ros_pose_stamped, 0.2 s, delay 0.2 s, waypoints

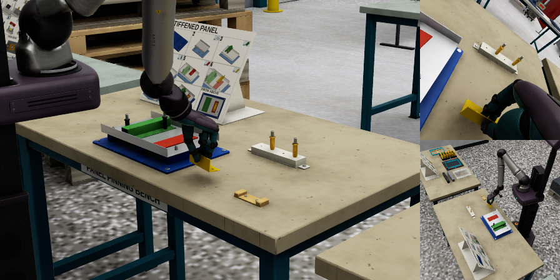R 377 -108 62, 0 0 -100, 100 0 0, 0, tips 15 40 124, 24 52 125, 7 53 125, -10 41 57, -22 41 52. Camera -415 -1499 653, 48 81 -32, 86 -51 -2
pose: {position: {x: 0.3767, y: -0.1084, z: 0.0619}, orientation: {x: -0.708, y: -0.707, z: 0.000, w: 0.001}}
gripper: {position: 0.0000}
thumb: {thumb_x: 0.0150, thumb_y: 0.0404, thumb_z: 0.1238}
index: {index_x: 0.0238, index_y: 0.0520, index_z: 0.1254}
middle: {middle_x: 0.0070, middle_y: 0.0530, middle_z: 0.1251}
ring: {ring_x: -0.0100, ring_y: 0.0415, ring_z: 0.0570}
little: {little_x: -0.0216, little_y: 0.0413, little_z: 0.0515}

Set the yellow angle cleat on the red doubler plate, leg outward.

pose: {position: {x: 0.3779, y: -0.1036, z: 0.0786}, orientation: {x: -0.655, y: -0.755, z: -0.008, w: -0.001}}
gripper: {position: 0.0010}
thumb: {thumb_x: 0.0169, thumb_y: 0.0540, thumb_z: 0.1186}
index: {index_x: 0.0224, index_y: 0.0444, index_z: 0.1226}
middle: {middle_x: 0.0056, middle_y: 0.0463, middle_z: 0.1214}
ring: {ring_x: -0.0096, ring_y: 0.0412, ring_z: 0.0571}
little: {little_x: -0.0214, little_y: 0.0417, little_z: 0.0507}
